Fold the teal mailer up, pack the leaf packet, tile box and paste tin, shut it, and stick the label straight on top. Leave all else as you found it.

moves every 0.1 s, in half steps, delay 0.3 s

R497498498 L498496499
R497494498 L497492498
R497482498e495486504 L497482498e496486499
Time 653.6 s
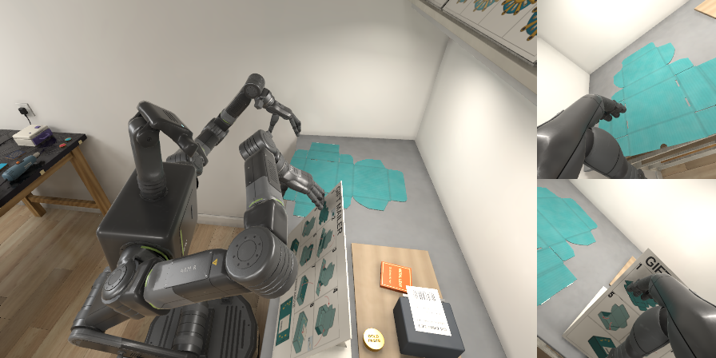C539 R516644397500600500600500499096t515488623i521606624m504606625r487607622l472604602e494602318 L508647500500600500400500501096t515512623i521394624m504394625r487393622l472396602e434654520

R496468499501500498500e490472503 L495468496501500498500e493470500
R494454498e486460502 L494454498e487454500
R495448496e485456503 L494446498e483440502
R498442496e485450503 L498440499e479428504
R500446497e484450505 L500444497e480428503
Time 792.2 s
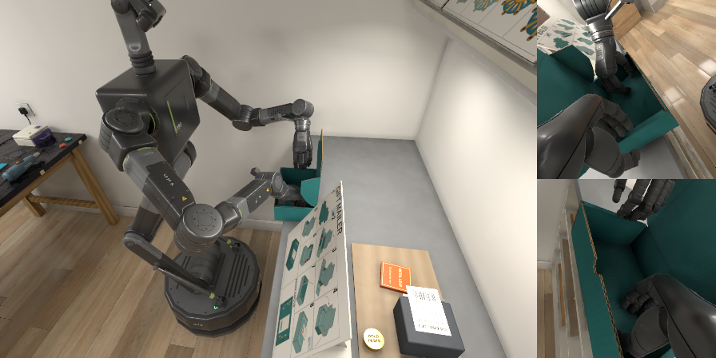C539 R512693439500600500578500563032t514522625i521568625m504569625r487569621l473571609e455626358 L523675485501600498510502599029t515475624i521431626m504433626r488431622l473429609e465651544

Rt501504500 Lm501509496
Rt501505499 Lm500507496
hold
Rt501505499
hold
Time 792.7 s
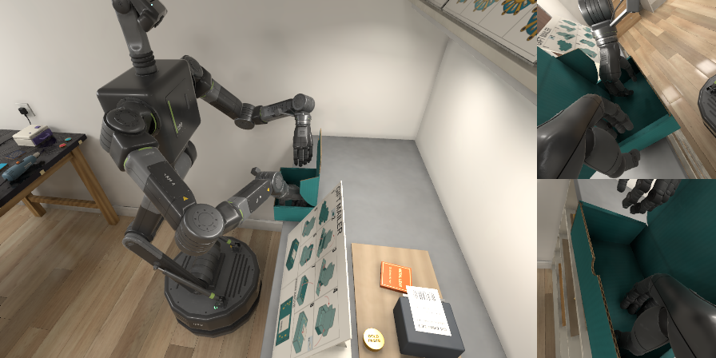C539 R512692439499600500578501563032t515522625i521569625m504569625r487569621l473571609e455626357 L523670485500600500510500600031t515475624i521431626m504428627r488431622l473429609e467650544

Rt501506499 L502500500
Rt501507499
L502500502
Rt501508500i500500501
hold
Rt501509499 L502500500
Lt500511500i500491499m500507500r500508500l500507500
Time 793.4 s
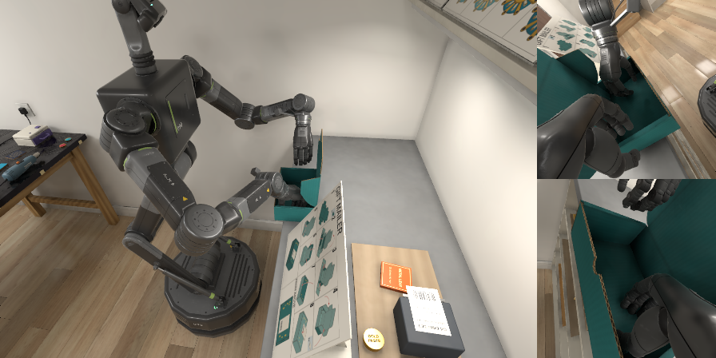C539 R512693439499600500578500563032t515522625i521570625m504569625r487569621l473571609e455626357 L523670486500600500510500600029t515475624i521431626m504431625r488431622l473429609e467650544

Ri500499500 Lt500527501i499483501m501516493r500517494l501516498
Rt501510498 Lt502527501i499481501m501516493r500517494l502515497
Lt502522499i501481499m501516491r501516492l504514496
Lt500518496i502481497m500514490r502514491l505513494
Li503482496m500513489r502514490l505513493
Rt501507499i501500500 Li502482494m500512488r502512489l505512492
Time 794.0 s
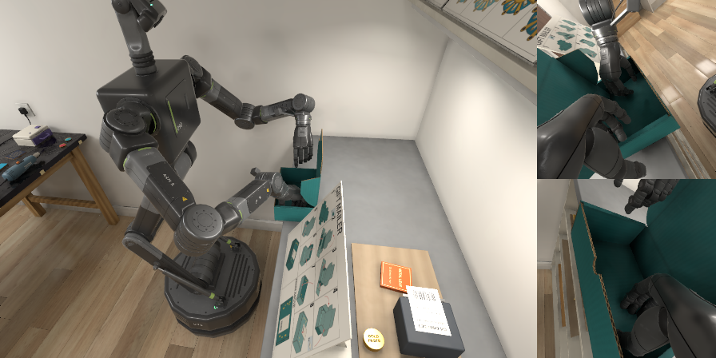C539 R512693439500600501578500563032t515523625i521569626m504569625r487569621l473571609e455626357 L523670486500600500510500600054t515499625i520415627m505445620r488446617l473443608e467649544

Rt501505499 Li502483493m501511487r502511488l505511491
Rt501503500i500501500 Li501484492m501510487r501510487l505510490
Rt500501500 Li501486492m500507488r501509487l505509490
Rt500499500i500502500 Li501489492m500504490r501506489l504506491
Rt500497501 Li501492493m500501492r500502492l504504493
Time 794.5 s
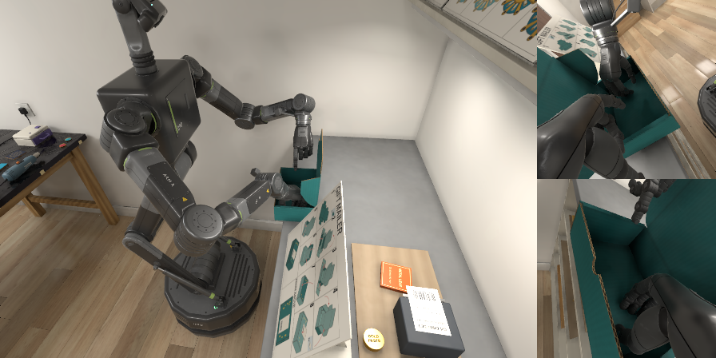C539 R512693439501600501578499563023t516530623i521568625m504569625r487569621l473571609e454626357 L523670486500600500510500600076t515517621i524385620m505467602r491468601l480463597e467649544

Rt500495501 Li501494494m500500494r500500494l503502494
Rt499494502i500502501m501500501 Lm500499494r500499495l503501495
Rt499493502 L501494522502492500500i501494494m500498495r500499495l503500495
Rt499492502i500503501 L500486562508480500500i501494494m500498495r499499495l503500495
Rt499490502m500501501 L500480596514470501500i501494494m500498495r499498495l502500495
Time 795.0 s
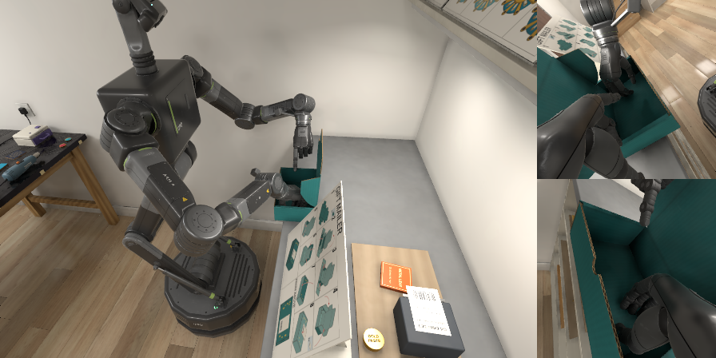C539 R512693439501600501578499563022t516531623i521568625m504569625r487569621l473571609e454626357 L523670486500600500510500600080t515517621i525370611m506473585r492477583l482473584e467649544

Rt498489502i500504501 L499480608516468501500i501494494m500498495r499498495l502500495e472490560
Rt498488502m500502501 L503478606516468501500i500494494m500498495r499498496l502499495
Rt498487502 L510480605516468503500i500494494m500497496r499498496l502499495
Rt498486502i500505501 L532482592516476503500i500494494m500497496r499497496l502499495
Rt498485502m500503501 L562490570518488503500i501495494m500497496r500497496l502499495
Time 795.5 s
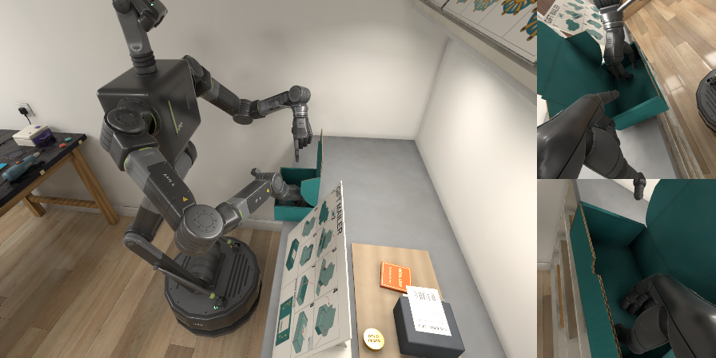C539 R512693439501600501578499563022t516531623i521567625m504568625r487569621l473571609e454626357 L523667502499600508492492599084t515517621i526365606m506470576r492475574l482473577e463648554

Rt498484502 L588494534516498503500i501495494m500497496r500497496l502499495
Ri500504501 L602498500512504503500i501496495m500497496r499497496l501498495
Rt499487502 L584500467m500496496r499497496l501498496
Rt499489501 L548500443m500496496r499497497l501498496
Rt499491501 L502500442502498498500r499496497l501498496
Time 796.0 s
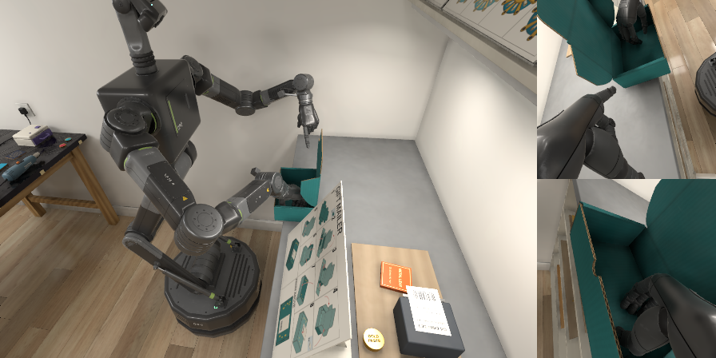C539 R512693440500600501578499563029t515526624i521570626m504569625r487569621l473571609e454626357 L534664523494598521477479595090t515517621i527358599m505465569r492471567l482472569e468640560

Ri500501500 L464498464502492498500r499496497l500498496
Rt499495501 L443498484500486498500r499496497l500498496
Rt499496501m499500500 L436498494500482500500i500497496l500498496
Rt500497501i500499500 L438498490500480500500i501495493l500497496
Rt500498500 L439498484500480500500i503495493l500497497e457532511
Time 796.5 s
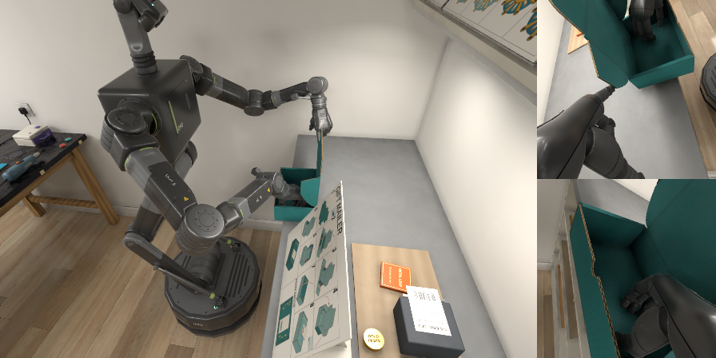C539 R512693439500600501578499563036t515520625i521571626m504570626r487569621l473571609e455626357 L542664514494597524476475594094t515517621i527356596m505460564r491465560l481469562e476637551

Rt500499500 L441500476498478500500i504496493l500497497
Rt501501500 L444498468500476500500i506496493l500497497
Rt501502500 L448498461500476502500i507496493e477510513
Rt502503500i499499500 L455498453500478502500i509496493e485506509
Rt502505499 L463500446500482500500i511498496
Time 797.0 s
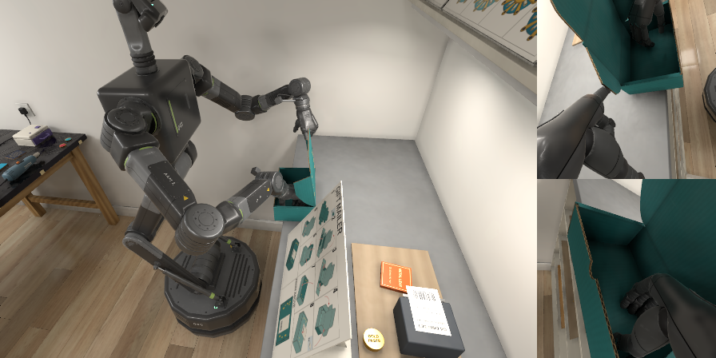C539 R512692440500600501577499563036t514519625i521570626m504569625r487569621l473571609e455626357 L527664512490597522459476588096t515517621i526352591m505460564r490462558l479464557e465645556

Rt501506500m501501501 L474500436500484500500i512501500
Rt501507499i500502500 L488498431498484500500i513504503
Rt501506499 L500498430498480500500
Rt500506499i501501500 L508500434500474500500i500499499
L514500439500468500500i490494493
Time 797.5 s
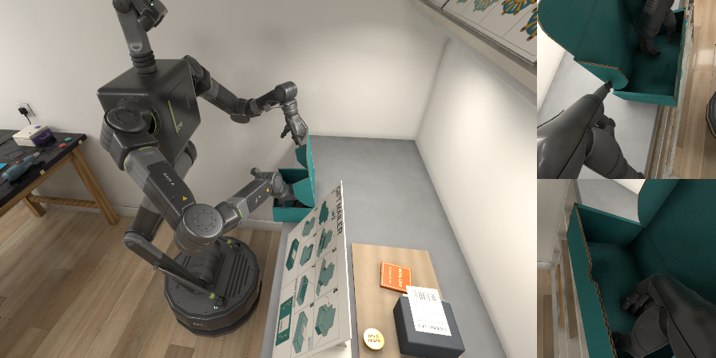C539 R512693439500600501578499563032t515521625i520567625m504568625r487569621l473571609e454626357 L516664501486597520441476577096t515517621i529351590m505460564r490462558l479462555e461649555

Rt500507500 L523500449500470500500i487494493
L532500464500478500500i487495492
Rt500508499 L531498480500486500500i487496492
Rt500508499m500499500 Li491496492
Li498496492
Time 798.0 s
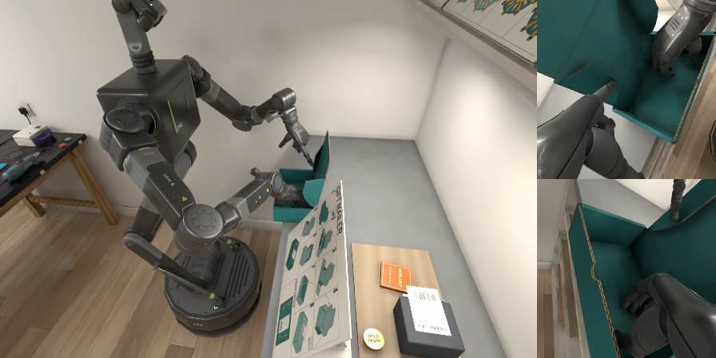C539 R512693439500600501578500563032t515522624i521569625m504570625r487569621l473571609e455626357 L518664485481597515424476561095t515517621i528353592m505460564r490462558l479462555e466652542

Rm500499500 Li507496493
Li514496494
Rt499502500 Li514497494
L487500509500504500500i514498495
Rt499501500i500499500m499499500 L462500526500512500500i508500498
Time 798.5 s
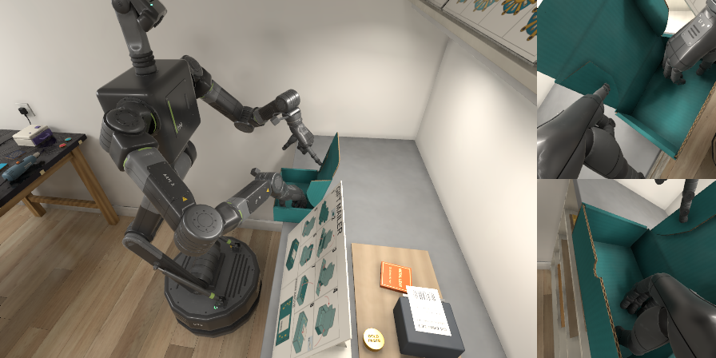C539 R512693439500600501578499563027t515527624i521569625m504569625r487569621l473571609e454626357 L522664483481597514421476556096t515517621i521351590m505460564r490462558l479462555e468651539

L447500547500518502500i499500500
Rt499500500 L450500563502520502500i487501503e465492576
L461500572502520502500i486502504e468478590
L471500576500520500500i487502502
Rt499499501m500501500 L480500561500516502500i498500500
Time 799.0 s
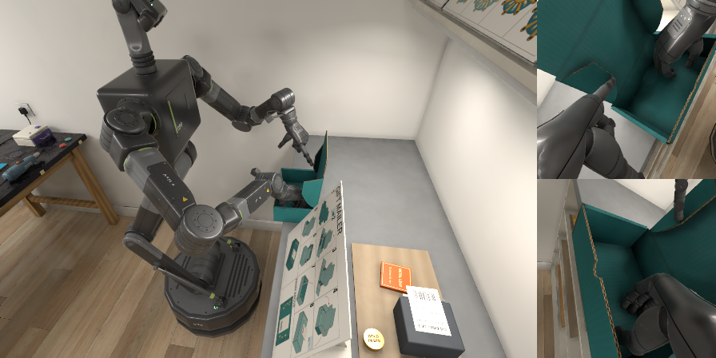C539 R512693439500600501578499563027t515527624i521569625m504568625r487569621l473571609e455626357 L515664488482597515425477562096t515517621i537351589m505460564r490462558l479462555e464652545

Rm501501500 L492500530500508502500i503499498
L500500508i505499498
Rt500498501i500500501
Li502498497
Rt500497501
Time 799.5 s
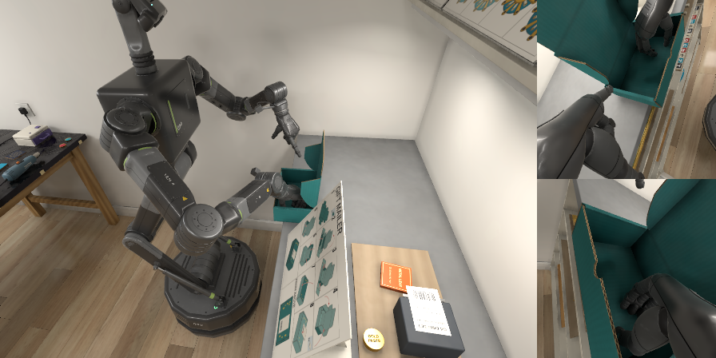C539 R512693439500600501578500563027t515527624i521568625m504569625r487569621l473571609e454626357 L508664503484597518434476571094t515517621i524355596m505460564r490462558l479462555e456648562

Ri500501500 Li501497496
R494516494i500502500
R494510496t501497501
R496500500498502500500t501496501i500502500
R500492504500504500500t501495501
R503486516500512498500t501495500
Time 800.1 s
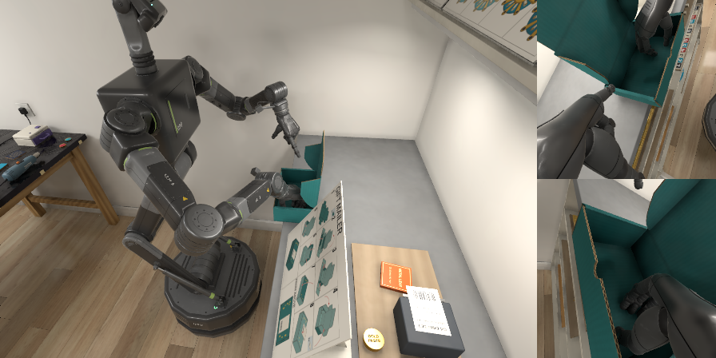C539 R512693439500600501578500563026t515527624i521568626m504569625r487569621l473571609e455626357 L509664503483597518434476571094t515517621i527356596m505460564r490462558l479462555e456648562

R510488533502524496500t500499500i500499500
R513492547502534494500t500501499
R517494551502538494500
R521492549502540494500t500501500
R527494546502538494500
